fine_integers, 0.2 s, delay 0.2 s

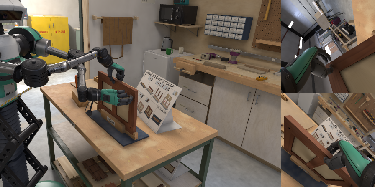R 552 177 280, 5 7 -100, 56 82 9, 13, tips 20 40 121, 22 69 124, 3 66 123, -10 40 66, -21 39 60. L 653 25 257, 69 72 -4, -72 69 0, 25, tips 15 -27 124, 24 -67 125, 6 -67 125, -10 -40 64, -21 -39 58. Base. Camera 829 -1026 700, -10 93 -37, 99 13 6
55184,17703,27996,9225,29695,1261,1260,2033,3963,12092,2245,6892,12411,292,6553,12269,-995,4029,6626,-2092,3906,5955,65281,2497,25732,-6442,15126,6275,2478,1512,-2734,12420,2381,-6699,12497,629,-6726,12514,-960,-4030,6444,-2113,-3920,5790,0,0,0

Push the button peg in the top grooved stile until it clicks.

55184,17698,28042,9226,29695,1271,0,2203,7128,10168,2133,5049,11814,420,5095,11604,-1000,4032,6632,-2142,3903,5891,66910,2226,25738,-6429,15130,6268,2776,1450,-2512,12453,2360,-6792,12569,605,-6863,12561,-958,-4006,6602,-2084,-3923,5933,-7,11,1
